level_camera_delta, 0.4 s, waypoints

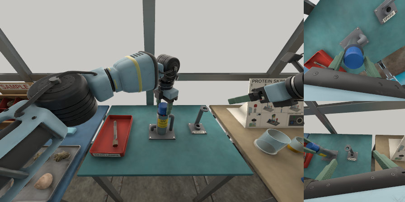R 352 218 319, -22 72 66, 95 0 32, 110. L 57 321 380, 0 100 1, 60 0 -80, 60. Base. Head 2 36. Camera 507, 0 59 81, 100 0 0

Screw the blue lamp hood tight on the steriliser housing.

R500500500 L500490500501502501540 B500500500
